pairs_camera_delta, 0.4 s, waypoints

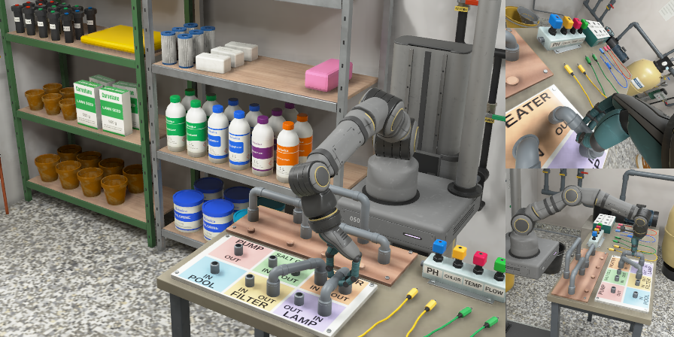R 171 217 1490, -17 85 50, 83 40 -39, 14, tips 12 25 104, 17 51 105, 3 51 104. Base. Camera 1752, 0 -91 -42

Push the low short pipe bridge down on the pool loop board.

position x=+0 y=+0 z=+0 rotation rx=+0.2 ry=+0.0 rz=-0.1 grip=+4 thumb thumb_x=+0 thumb_y=-2 thumb_z=+0 index index_x=+0 index_y=+3 index_z=+0 middle middle_x=+0 middle_y=+2 middle_z=+0
